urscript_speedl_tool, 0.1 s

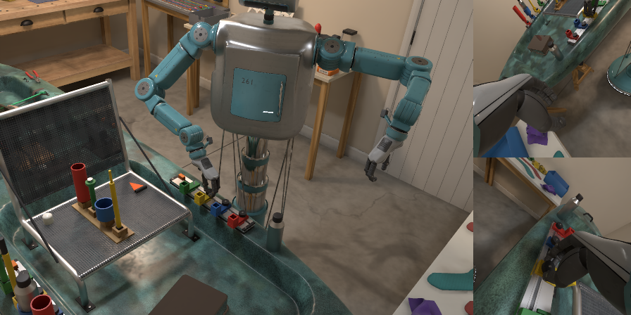R -33 1036 1318, 1 100 0, 62 0 -79, 18, tips 10 29 124, 24 60 125, 5 63 125. L 519 818 1187, 25 95 19, 76 -31 58, 40, tips 15 -19 124, 24 -74 125, 6 -74 126. Base. Camera 1066, 4 55 83, 100 -6 0

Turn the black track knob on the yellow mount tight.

speedl(in_tool([0.000, 0.000, 0.000, 0.00, 0.00, 0.00]), a=5) # right
rq_move(247) # right
set_thumb([-0.083, -0.171, 0.131]) # right
set_index([0.020, 0.094, 0.044]) # right
set_middle([-0.005, 0.088, 0.059]) # right
speedl(in_tool([0.000, 0.000, 0.000, 0.00, 0.00, 0.00]), a=5) # left
rq_move(149) # left
set_thumb([0.000, 0.000, 0.000]) # left
set_index([0.000, 0.000, 0.000]) # left
set_middle([0.000, 0.000, 0.000]) # left
set_base([0.000, 0.000, 0.00])
